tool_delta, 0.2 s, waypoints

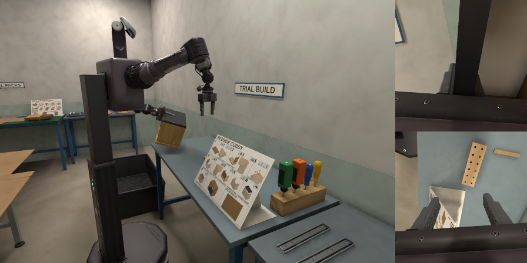R 58 191 1208, 0 100 0, 77 0 63, 70. L -199 274 1578, 94 31 14, -33 93 15, 16. Base. Camera 556, 0 24 97, 100 0 0

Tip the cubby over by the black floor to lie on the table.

R500499500 L504482504494507509485 B500500500
